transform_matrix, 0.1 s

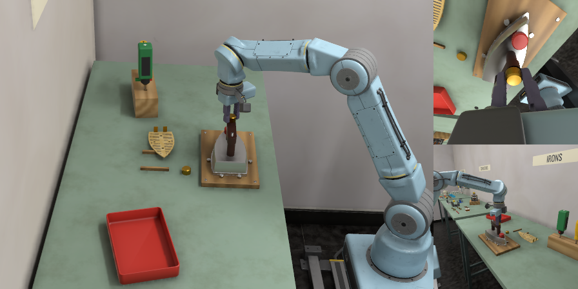R 534 -260 139, 0 -1 -100, -81 -59 1, 24. Base. Camera 666 1386 1165, -5 -83 -56, -100 2 6
matrix: 0.592 -0.806 -0.004 0.534 -0.806 -0.592 -0.007 -0.260 0.004 0.007 -1.000 0.139; gripper: 0.024
base: 0.000 0.000 0.000

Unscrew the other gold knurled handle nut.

matrix: 0.889 -0.457 -0.012 0.530 -0.457 -0.889 -0.009 -0.255 -0.007 0.014 -1.000 0.139; gripper: 0.000
